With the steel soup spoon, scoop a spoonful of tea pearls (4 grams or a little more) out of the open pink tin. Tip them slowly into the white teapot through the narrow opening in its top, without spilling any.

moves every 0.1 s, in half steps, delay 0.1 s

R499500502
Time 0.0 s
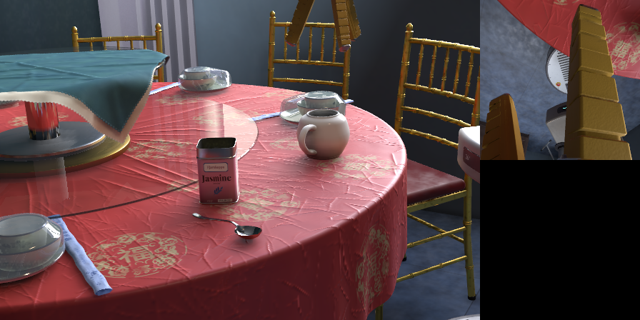C518 R541545557500600500477500597101e603487579

R497502500500502500500
R494504498500506500494
R489512491499512502500
R483520486497518503489
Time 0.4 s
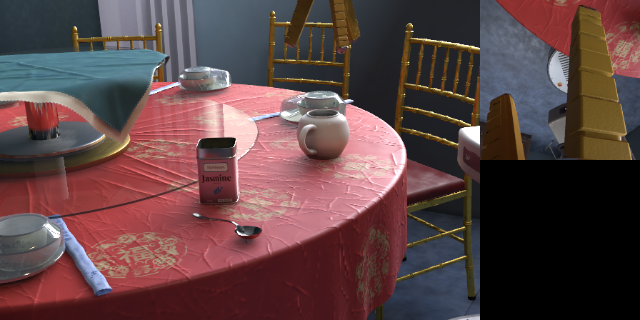C518 R539546556499600500481500598095e602488578

R478526479497526503500
R472530474496532505492
R469534472496534505500
R469534472496536505491
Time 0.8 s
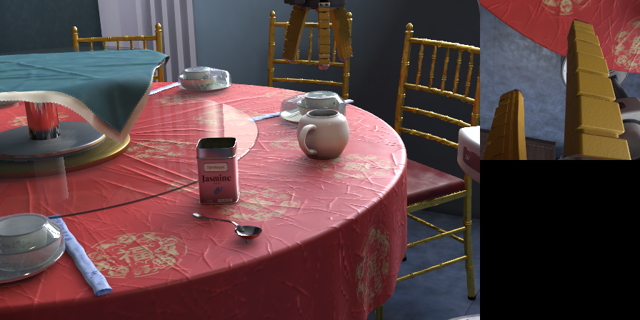C518 R535552551497600499500501600083e599490576

R469534472495536506500
R469534472495536506491
R469534472493536505500
R469534472495536503490
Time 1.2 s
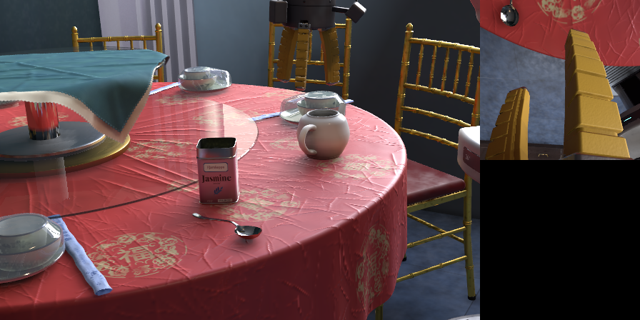C518 R528560544493600497528505596071e594494573

R469534472495536503500
R469534472493534505490
R469532472493534505500
R469532472492536504491
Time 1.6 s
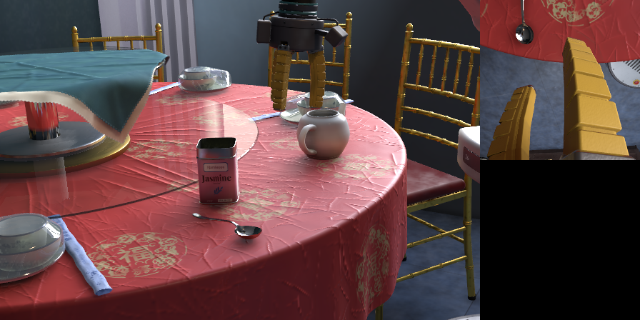C518 R521567538489599495552510585058e588500569

R469534472492538504500
R469534472492536504490
R469534472492536504500
R469534472490536502490
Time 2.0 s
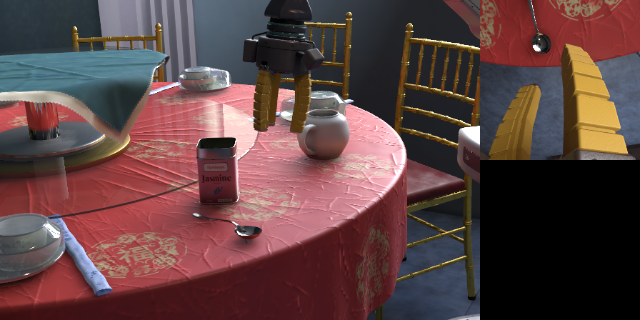C518 R514575531486599493573515567046e583507565

R469534472490536502500
R469534472490536502491
R470534473490536502500
R470536473490536502495
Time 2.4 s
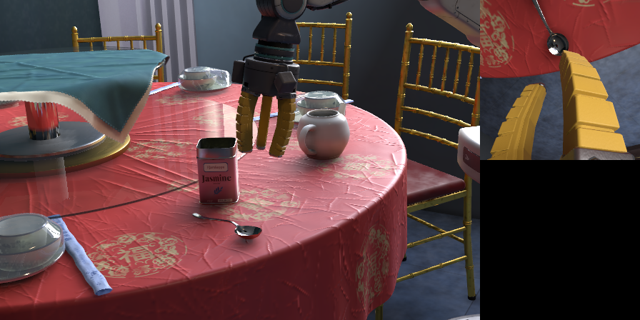C518 R507584524482598491590521539034e577518560

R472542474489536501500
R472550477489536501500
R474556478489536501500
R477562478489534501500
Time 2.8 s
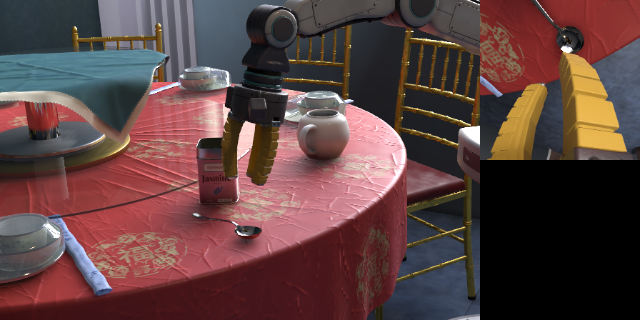C518 R500594518478597489597523512032e572530556

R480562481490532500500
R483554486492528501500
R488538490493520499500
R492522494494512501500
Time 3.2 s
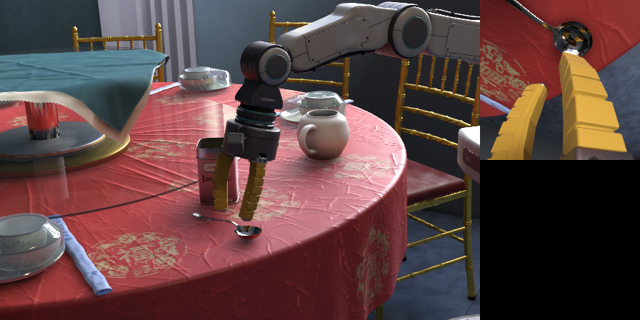C518 R497605515477596487597523492032e570539554

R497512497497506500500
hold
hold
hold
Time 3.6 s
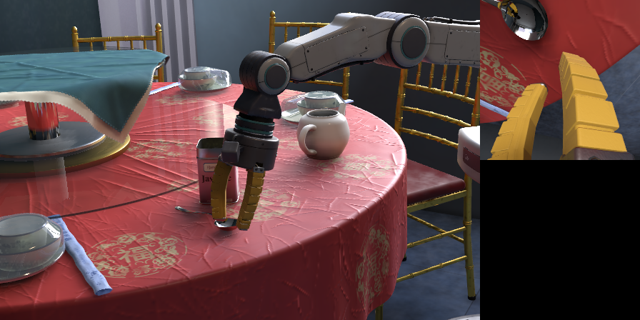C518 R496608514476596487597522487032e569543553

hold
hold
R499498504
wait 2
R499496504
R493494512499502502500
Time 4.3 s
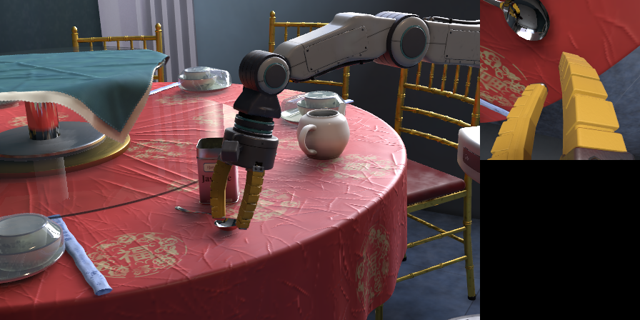C518 R496608514476596487597522487032e569543554

R481492523496506505500
R468492539496508507500
R460498548495510509500
R467512540496508507500
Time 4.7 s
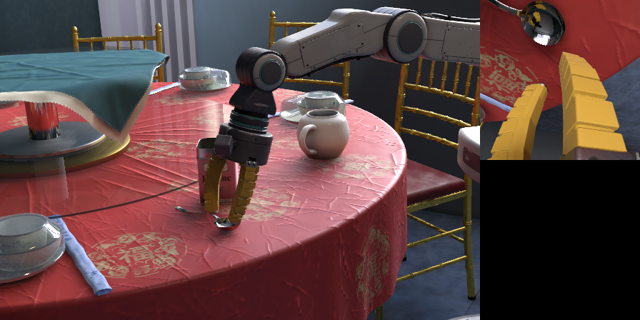C518 R491606520472595486595526482032e567541558

R480522525497506503500
R491530514499502502500
R498528506
R500520503
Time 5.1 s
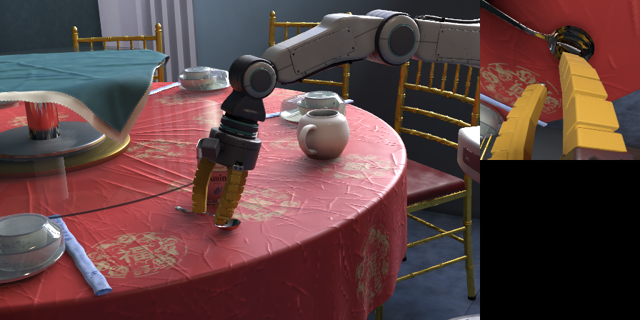C518 R487611524469594486594528479032e566543560

R502514501
R513508497
R526502493500498500500
R542500490500494500500
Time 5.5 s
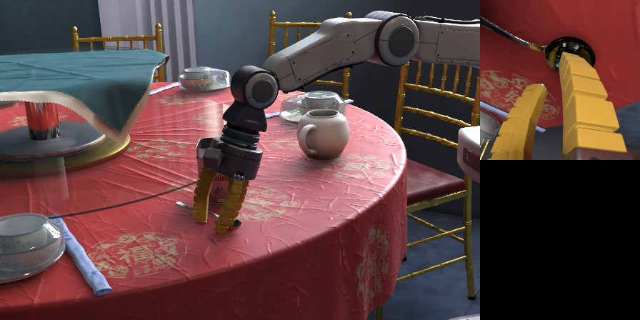C518 R488614524468594486594528479032e566543559

R553500489500494500500
R556500492500494500500
R555500496500494500500
R557500500
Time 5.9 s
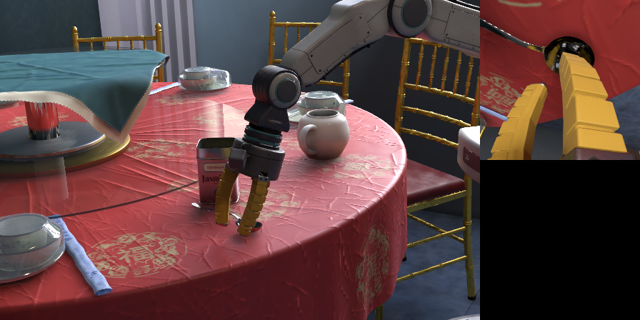C518 R498614522469594485594529483032e571530558

R556500505500496500500
R548500508
R536498507501498498500
R519488503
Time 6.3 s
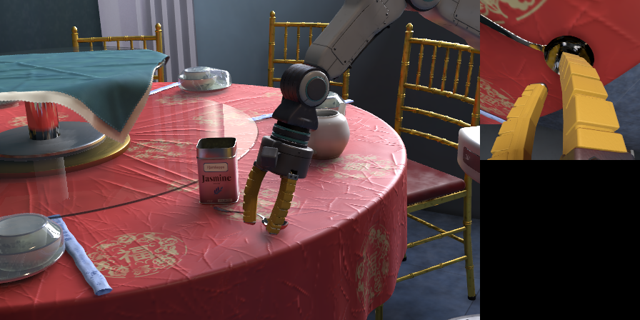C518 R511614523469594484595529486032e577518558

R506476502
R497470510503502497500
R488472521504504493500
R477486541508506484500
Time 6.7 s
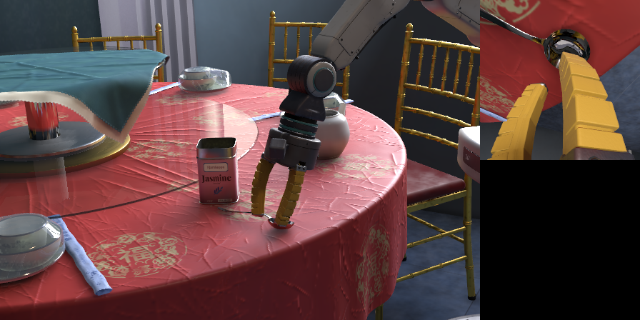C518 R511609524471595485595527486032e578516560

R468502557512508476500
R462510565513508475500
R463510563512508473500
R471508557509506476500
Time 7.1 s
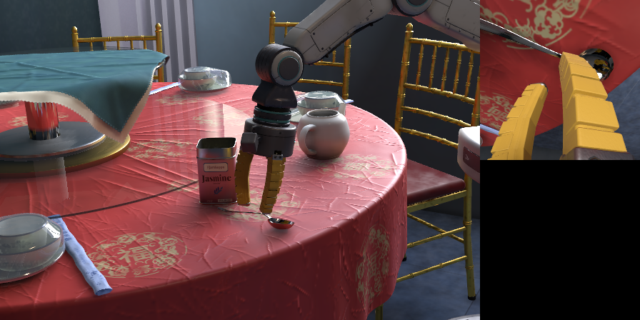C518 R504610536487599495598512482032e569530564

R479506545507506482500
R488502527503504490500
R495502512
hold
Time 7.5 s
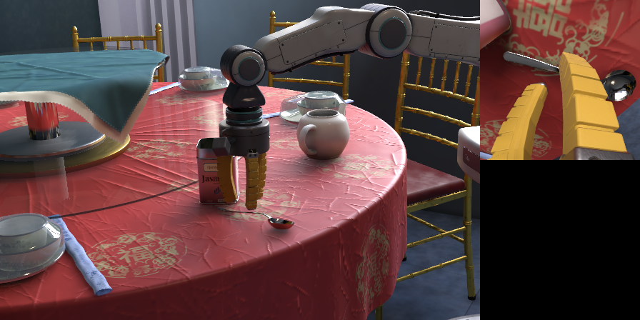C518 R500611544498600499598502479032e564542566

hold
R498502499499500502489
R495506496499498502500
R493516496500496503500
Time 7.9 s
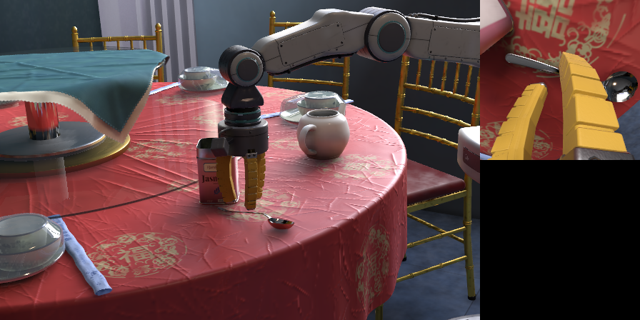C518 R500611543498600499598502479032e564544566

R491522498499496504500
R494524501
R497520500
R500514500
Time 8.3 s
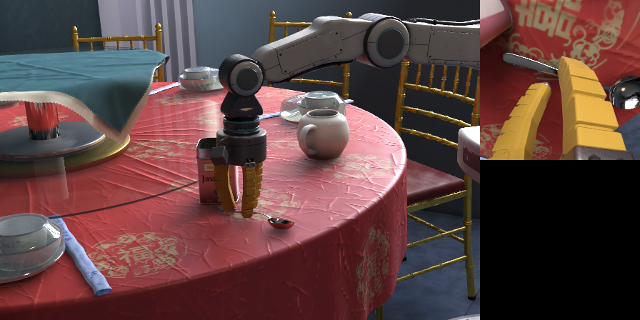C518 R499616543496600499598504481022e563546566

R500508500
hold
hold
hold
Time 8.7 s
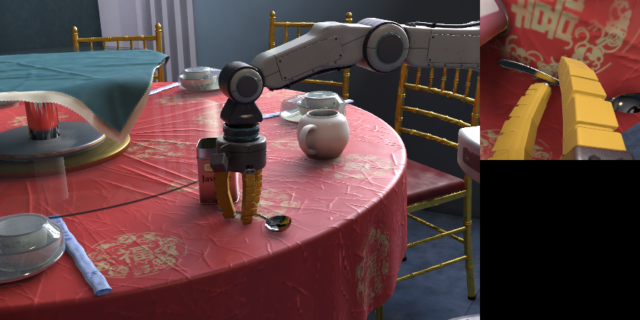C518 R498618543496600499598504481022e563547565

R502500501500500500486
hold
hold
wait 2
R500498503
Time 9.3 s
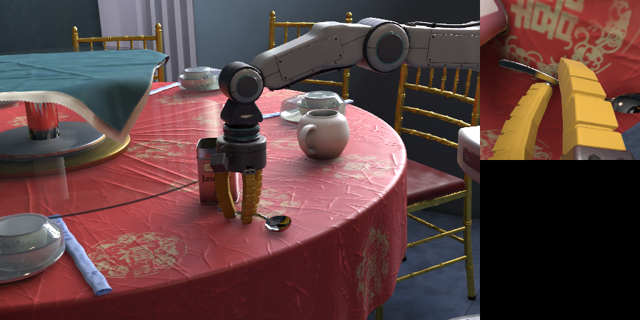C518 R499618543496600499598504481016e563547565

hold
hold
hold
hold
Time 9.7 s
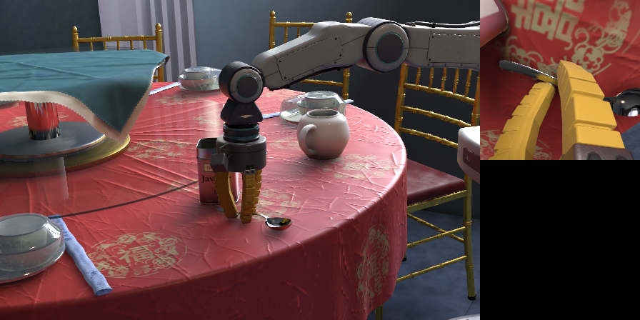C518 R499618543496600499598504481013e563547565

R502492501
R500482503499500502500
R496466505499498504500
R491452505498494509500
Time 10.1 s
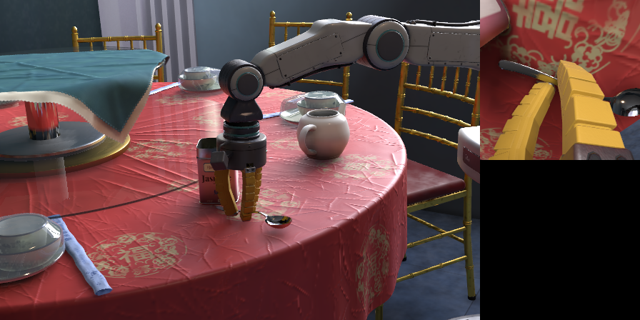C518 R498616543495600498598505481013e564543566

R482442509496486515500
R476438514495482522500
R473434517495480527500
R473432517497478529500
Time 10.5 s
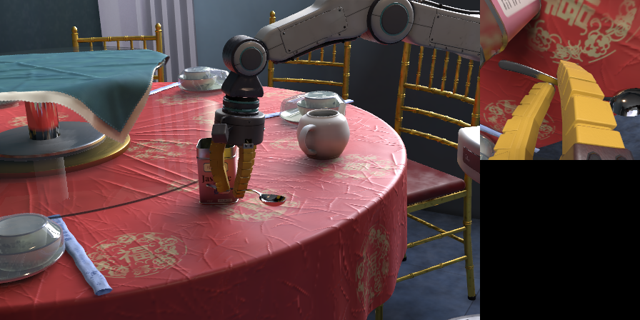C518 R495605544485599495598515490013e566533568

R473430517500476528500
R474430515501476530500
R476430516501478530500
R479430516503480531500
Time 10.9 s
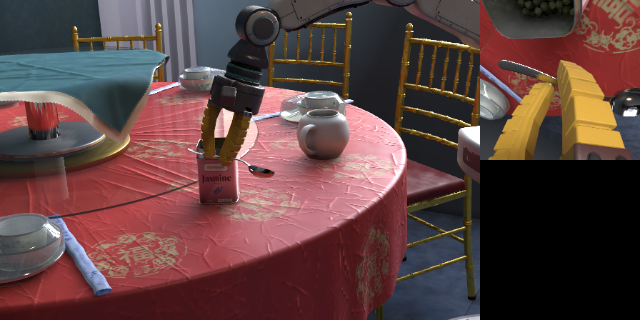C518 R489590548465593490593536507013e572518572

R480432517506480531500
R481438520506480531500
R478452523507482532500
R478464526510484532500
